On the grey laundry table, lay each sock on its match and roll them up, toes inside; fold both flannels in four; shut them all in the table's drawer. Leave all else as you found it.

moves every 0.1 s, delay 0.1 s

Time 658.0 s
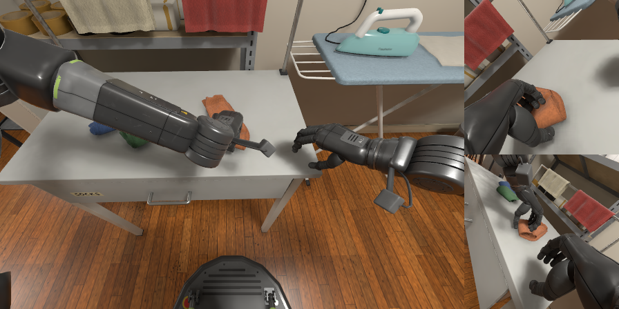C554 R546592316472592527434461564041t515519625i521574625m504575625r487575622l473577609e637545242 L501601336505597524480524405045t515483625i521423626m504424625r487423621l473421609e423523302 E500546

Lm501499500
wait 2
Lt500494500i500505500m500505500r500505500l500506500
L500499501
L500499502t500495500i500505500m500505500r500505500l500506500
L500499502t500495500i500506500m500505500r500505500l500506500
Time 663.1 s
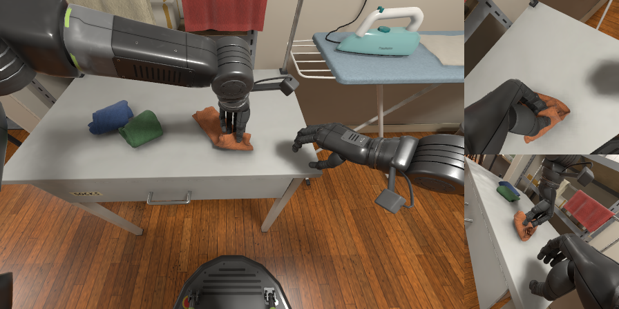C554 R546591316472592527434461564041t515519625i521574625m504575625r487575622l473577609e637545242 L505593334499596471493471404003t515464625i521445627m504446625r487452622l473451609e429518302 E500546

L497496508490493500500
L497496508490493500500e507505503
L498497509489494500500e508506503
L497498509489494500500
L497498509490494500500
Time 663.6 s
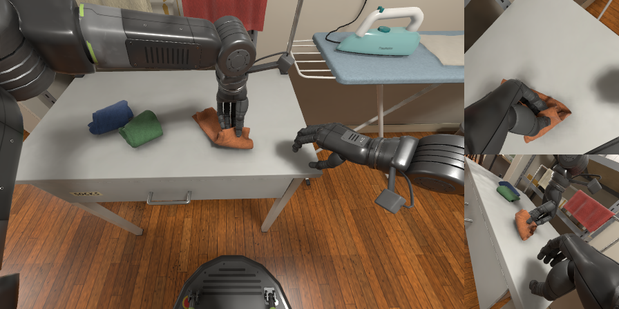C554 R546591316472592527434461564041t515519625i521574625m504575625r487575622l473577609e637545242 L504591337503589455503455411003t515464625i521446627m504447625r487452622l473451609e432521303 E500546

L496498509490494500500
L497499509490494500500
L497500508491493499500
L497500508492493499500
L496501507492493498500
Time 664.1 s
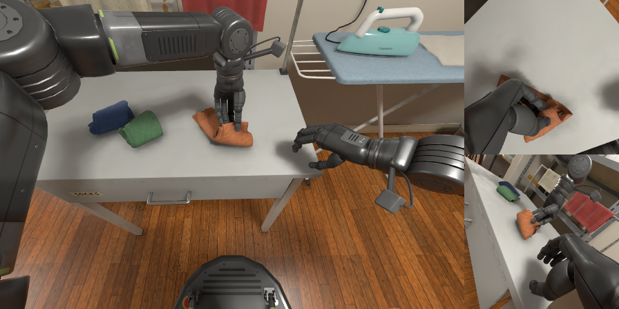C554 R546591316472592527434461564041t515519625i521574625m504575625r487575622l473577609e637545242 L503591341508581441511441420003t515464625i521446626m504447625r487452622l473451609e436526305 E500546

L496502507492493498500
L496503507493493498500
L496503507493493499500
L496503507493494499500
L497504507494494498500
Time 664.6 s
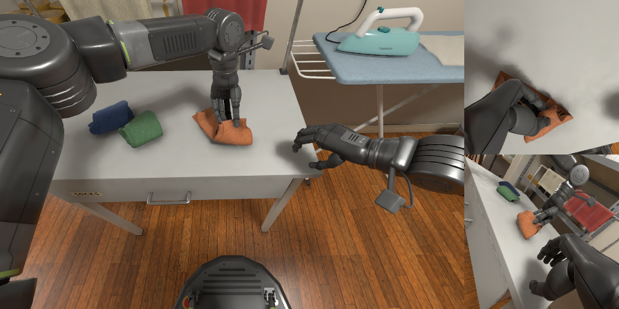C554 R546591316472592527434461564041t515519625i521574625m504575625r487575622l473577609e637545242 L502592345518572433518431430003t515464625i521446626m504447625r487452622l473451609e438531307 E500546

L497505506494494498500
L497506506495495498500
L496507505495495499500
L497508505495496499500
L497509504495496499500
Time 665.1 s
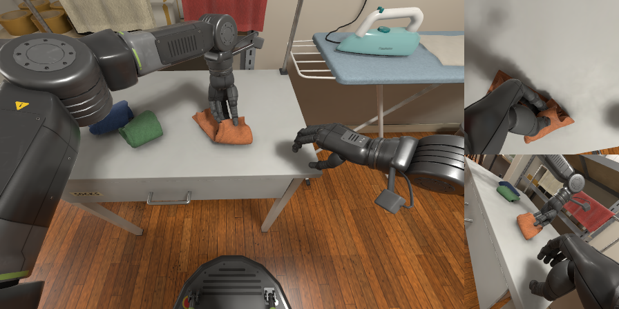C554 R546591316472592527434461564041t515519625i521574625m504575625r487575622l473577609e637545242 L501595348526565429522424439003t515464625i521446626m504447625r487452622l473451609e441537308 E500546

L498506503
hold
hold
hold
hold
L497497499501498500500
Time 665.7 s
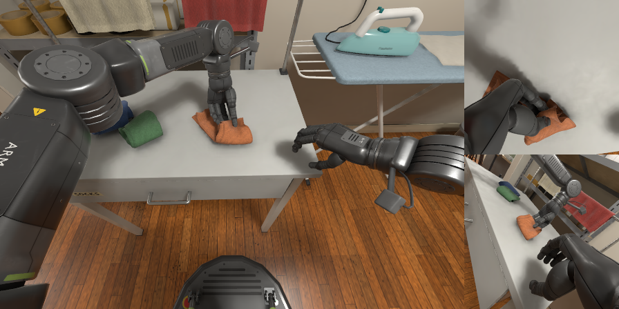C554 R546591316472592527434461564041t515519625i521574625m504575625r487575622l473577609e637545242 L501597350529561427523421443003t515464625i521446626m504447625r487452622l473451609e443540308 E500546

L495496500501496500500
L493495500501494500500
L492496500501493500500e490493499
L492497500501492500500
L491499501500492500500
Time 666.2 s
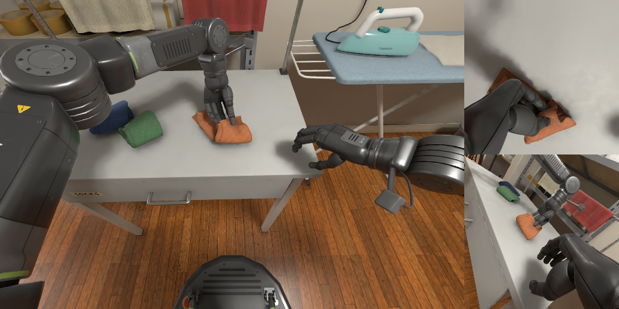C554 R546591316472592527434461564041t515519625i521574625m504575625r487575622l473577609e637545242 L499596350535563430528422444003t514464625i521446626m504447625r487452622l473451609e440538308 E500546

L492502501500493500500
L494503500500494500500
L496502500
hold
hold
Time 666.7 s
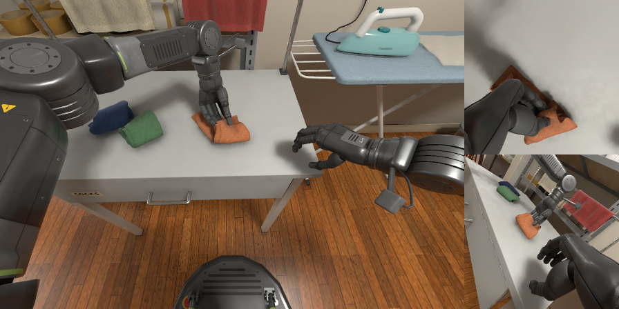C554 R546591316472592527434461564041t515519625i521574625m504575625r487575622l473577609e637545242 L496597351541563434533422447003t514464625i521446626m504447625r487452622l473451609e435537307 E500546

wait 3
L499497499t505465483i498520491m501508496r500499500l499498501
L498495499501500500500t503483492i499505497m501497499r499489501l498493501
L497494501505500503500t501506498i500487500m500489499r499478501l499477501
L497494502509500505500t501518500i500480499m500484500r500477500l500475500
L497495502511500507500t500522501i500481499m500484500r501485499
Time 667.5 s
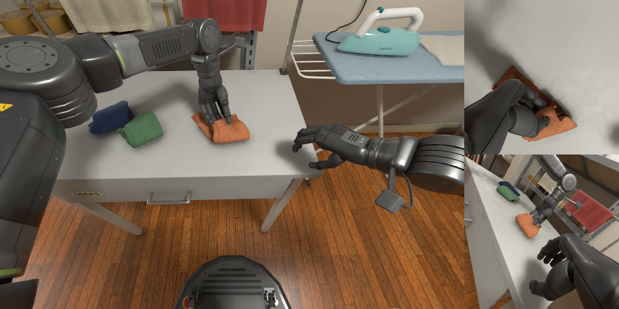C554 R546591316472592527434461564041t515519625i521574625m504575625r487575622l473577609e637545242 L496596351540565435534424445007t515463623i521442626m504441625r486441623l471441610e434536307 E500546

L497495502512500507500t500514501i500489499m500488501r501492499l502492499
L497497502512500508500t500504500i500497500m500495500l501497499
L498497502513500507500
L498497501513500507500t500499500i500501500
L498497501512500507500t500499500e501483495
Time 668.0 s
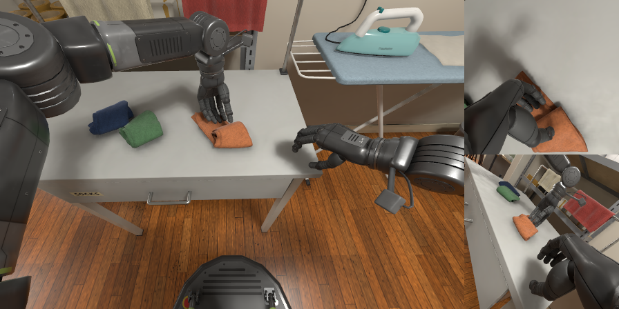C554 R546591316472592527434461564041t515519625i521574625m504575625r487575622l473577609e637545242 L495596353531580449543441432043t515483624i521424626m504425625r487424622l472423609e433529306 E500546

L498498501512500508500
L498499501512500508500
L498499501513500508500
L498499501512500507500
L498496500512500507500
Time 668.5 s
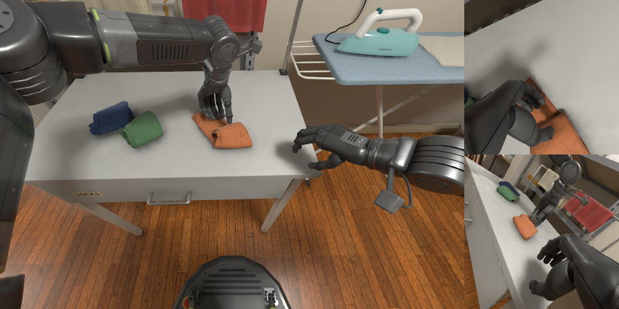C554 R546592316472592527434461564041t515519625i521574625m504575625r487575622l473577609e637545242 L494596355520592467549462422042t515482624i521425625m504425625r487424622l472422609e434523304 E500546

L499493499512500507500e505490497
L500489498513500507500e504493498
L500489497512500507500
L500489497512500508500
L500489498512500508500e509493498
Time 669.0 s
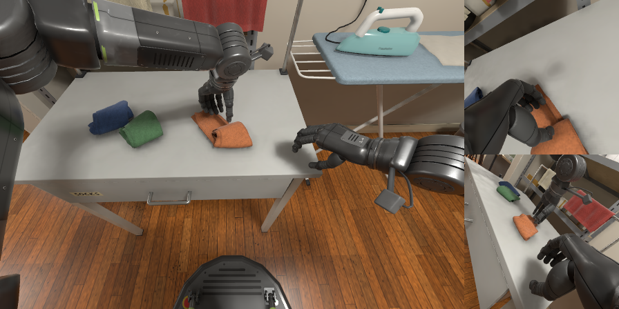C554 R546591316472592527434461564041t515519625i521574625m504575625r487575622l473577609e637545242 L493593356508599487552484416042t515482624i521425625m504425625r487424622l472422609e436518302 E500546

L500489498513500508500e507498500
L500489498512500507500e506499500
L500492498508500504500e507496499
Le504497499
hold
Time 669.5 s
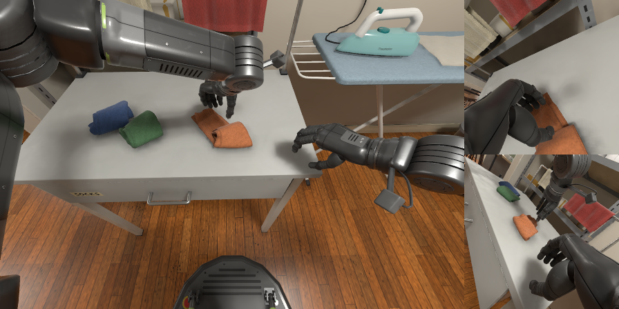C554 R546592316472592527434461564041t515519625i521574625m504575625r487575622l473577609e637545242 L493589356497600505553506415042t515482624i521425625m504425625r487424622l472422609e439515302 E500546

hold
hold
L501499492501502500500t500503500i500496500m500496500r500496500l500496500
L503498485502504501500
L505498479503506501500t500503500
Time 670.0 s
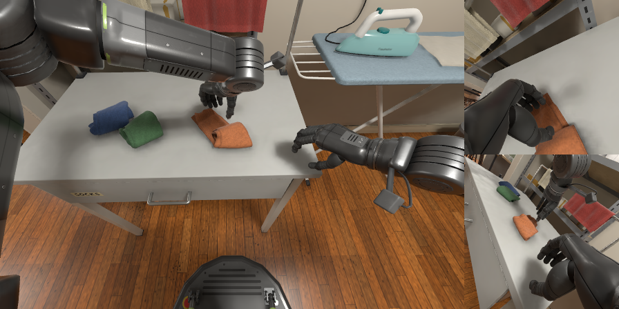C554 R546592316472592527434461564041t515519625i521574625m504575625r487575622l473577609e637545242 L493589356497600506552507415043t515482625i521424625m504424625r487423622l472421609e439515301 E500546

L505498478503507501500
L505499477503508501500
L506499476504509501500
L506499476504510502500
L506499477504510502500
